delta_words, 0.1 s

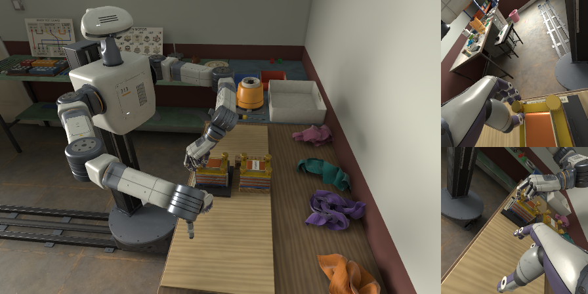R -88 664 515, 0 100 0, 11 0 99, 96, tips 15 -10 123, 24 103 125, 6 105 125, -10 40 66, -21 39 60. L -93 675 766, 2 100 0, 96 -2 29, 24, tips 16 -27 124, 26 -66 126, 5 -66 125, -10 -42 56, -22 -42 51. Base. Camera 807, -1 61 79, 100 2 0

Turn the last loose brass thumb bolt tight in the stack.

R left 1t500500500i500502500m500500500r500500500l500500500 L left 2 up 1 ccw 27 tipleft 1 open 11t499505500i499492500m500494500r500501506l500502505 B500500500
